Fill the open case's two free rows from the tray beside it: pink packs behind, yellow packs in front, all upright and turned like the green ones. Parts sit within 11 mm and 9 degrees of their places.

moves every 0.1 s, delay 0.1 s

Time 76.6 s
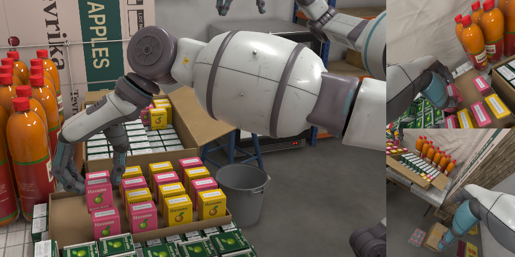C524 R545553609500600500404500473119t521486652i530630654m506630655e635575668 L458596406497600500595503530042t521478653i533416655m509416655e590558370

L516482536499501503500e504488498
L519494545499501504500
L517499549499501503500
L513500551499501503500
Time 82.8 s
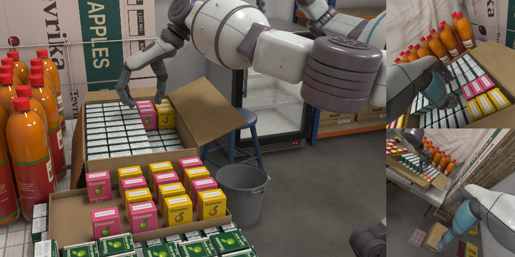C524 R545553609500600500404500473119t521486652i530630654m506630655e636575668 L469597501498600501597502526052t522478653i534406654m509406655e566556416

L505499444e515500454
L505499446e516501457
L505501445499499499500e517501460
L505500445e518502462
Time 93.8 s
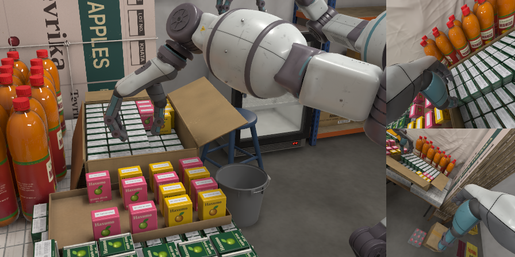C524 R544553609500600500404500473119t521486652i530630654m506630655e635576668 L470597451499600499596501527052t521478653i533406654m509406655e583557380

L494500446500499501500e516504477
L493499446e517503478
L494502446500499500500e516504480
L494499447e515504482
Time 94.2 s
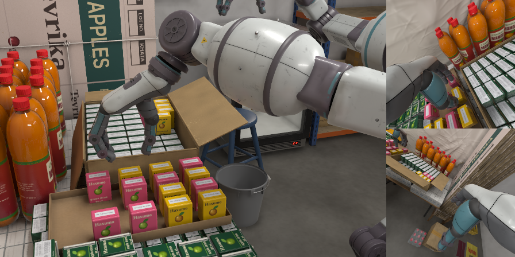C524 R545553609500600500404500473119t521486652i530630654m506630655e635576668 L468597427498600499596502528052t521478653i533406654m509406655e590558370

L494500448500499500500e514505484
L494501449500499501500e512504486
L495503454500499501500e511502488
L497508465
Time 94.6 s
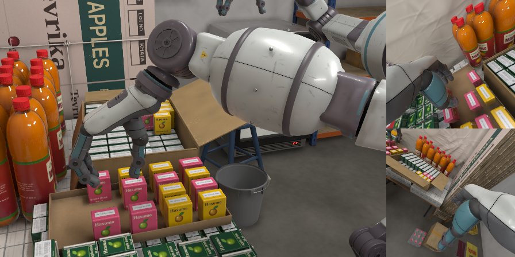C524 R545553609500600500404500473119t521486652i530630654m506630655e635576668 L465598407498600500596502529052t521478653i533406654m509406655e594560365

L498511478
L498507490
L499501497
hold
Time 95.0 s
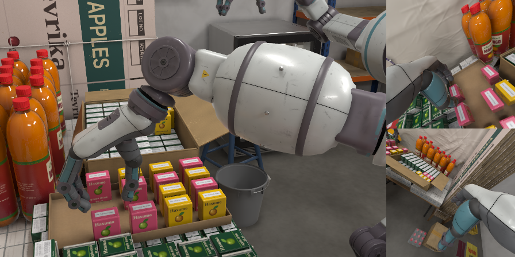C524 R545553609500600500404500473119t521486652i530630654m506630655e635575668 L464601396498600500595502530052t521478653i533406654m509406655e597562362

hold
L500500501500499500500
hold
L498505500
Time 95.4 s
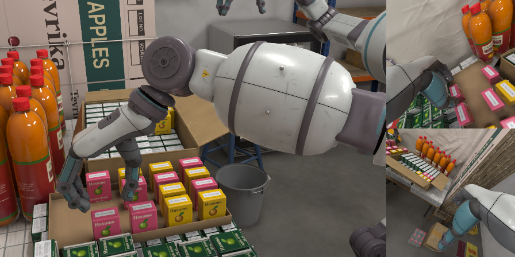C524 R545553609500600500404500473119t521486652i530630654m506630655e635575668 L464601396497600500595503530052t521478653i533406654m509406655e597562362

L494511498
L493516498
L496515499
L498512499
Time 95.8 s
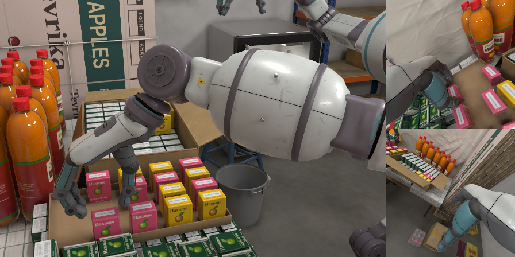C524 R545553609500600500404500473119t521486652i530630654m506630655e635575668 L462606396498600500595502531052t521478653i533406654m509406655e596565363

L497508498
L497505498
L498503499t500499500
hold
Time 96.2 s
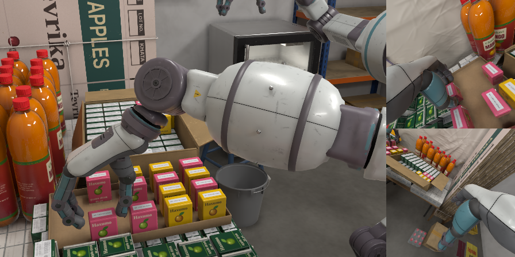C524 R545553609500600500404500473119t521486652i530630654m506630655e635575668 L461609395498600500595502531052t521479653i533406654m509406655e595566364

hold
hold
Li500503500m500504500
Li500504500m500505500
Li500504500m500505500
